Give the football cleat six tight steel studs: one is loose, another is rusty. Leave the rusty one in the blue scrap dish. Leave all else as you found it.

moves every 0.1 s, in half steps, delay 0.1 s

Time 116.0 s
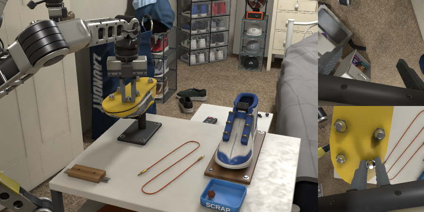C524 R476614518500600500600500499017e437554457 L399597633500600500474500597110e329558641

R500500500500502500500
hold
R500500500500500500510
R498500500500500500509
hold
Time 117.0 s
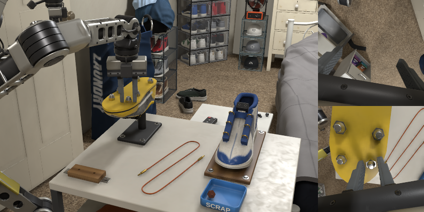C524 R476614518500600500600500509026e438555457 L399597633500600500474500597110e329557641

R500500502500394500500
R500500500500390500500e509518493
R500500500500390500500
R498500500500390500500
R500502500500388500500e509518495
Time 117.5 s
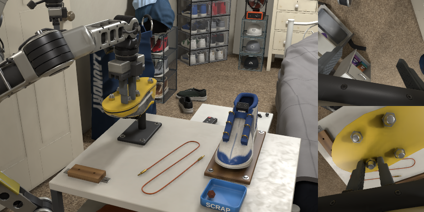C524 R476614518500600500555500583026e440560455 L399597633500600500474500597110e329557641

R500500500500388500500
R500500500500390500500
R502500500500390500500e509516497
R500500500500388500500
R500500500500388500500
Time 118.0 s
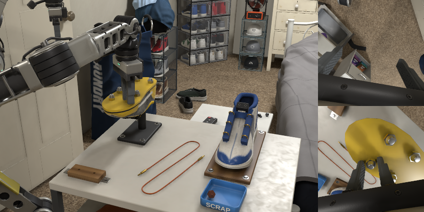C524 R476614518500600500447500585026e443565454 L399597633500600500474500597110e329557641

R500500500498390500500e504514499
R500500500500390500500
R500500500500388500500e504512499
R500502498500388500500
R500500500500390500500
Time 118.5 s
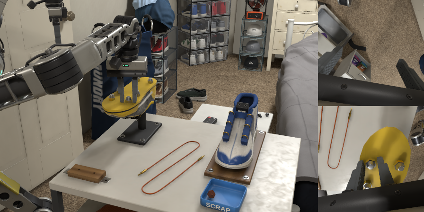C524 R476614518500600500400500496026e445569454 L399597633500600500474500597110e329557641

R500500500500390500500e504510501
R500500500500388498500
R500500502500388498500
R500500500500390500500e506510503
R500500500500390500500
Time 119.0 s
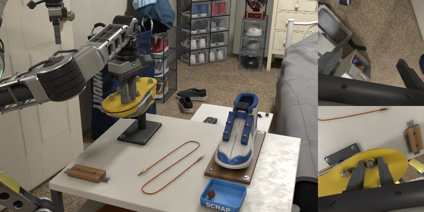C524 R476614518500600500453500412026e446573454 L399597633500600500474500597110e329558641

R500500500500390500500
R500502500500400500500e504508503
R500500500500416500500
R498500500500450500500
R500500500500482500500
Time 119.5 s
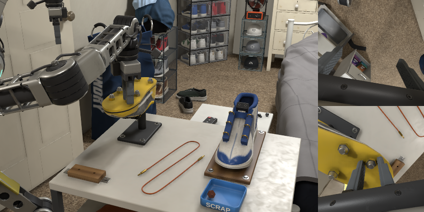C524 R476614518500600500539500408026e447575454 L399597633500600500474500597110e329557641

hold
R500500500500500500474
R500500500
hold
hold
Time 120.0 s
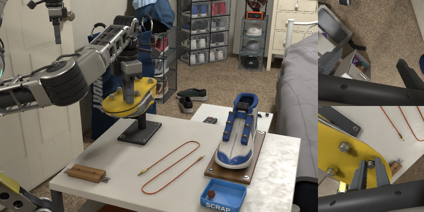C524 R476614518500600500542500409017e447576454 L399597633500600500474500597110e329557641

R500500500500506500500
R500500500500536500500
R500500500500570500500
R500500500500594500500e496486499
R500500500500604500500
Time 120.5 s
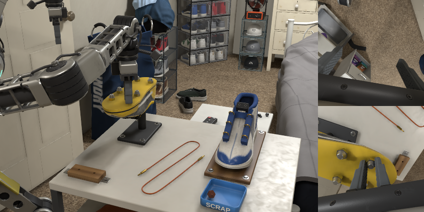C524 R476614518500600500508500400017e447576454 L399597633500600500474500597110e329557641

R500500500500610500500
R500500500500612500500e494486499
R500500500500612500500
R500500500500610500500
R500500500500610500500e494484501
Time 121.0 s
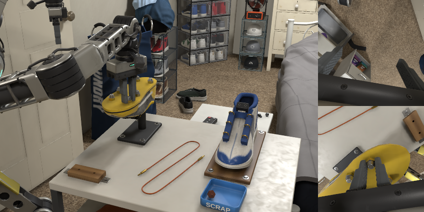C524 R476614518500600500418500442017e446572454 L399597633500600500474500597110e329557641

R500500500500612500500
R500500500500612500500
R498500500500610500500e494484501
R498500500500610500500
R498500500500612500500e492482501
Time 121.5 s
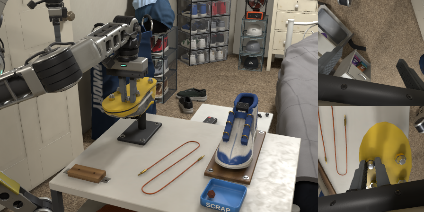C524 R476614518501600500409500541017e444568454 L399597633500600500474500597110e329557641

R498500500500612500500
R498500500500610500500
R498500500502610500500e491482503
R498500500502612500500
R498500500500612500500
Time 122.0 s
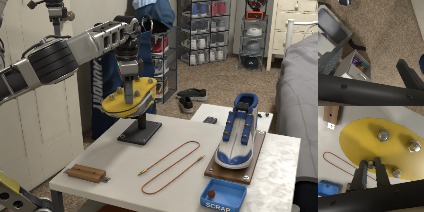C524 R476614518501600500490500600017e442564455 L399597633500600500474500597110e329557641

R498500500500610500500e491480505
R498500500502610500500
R498500500500612500500e489478506
R498500500500612500500
R498500500500610500500e488478508
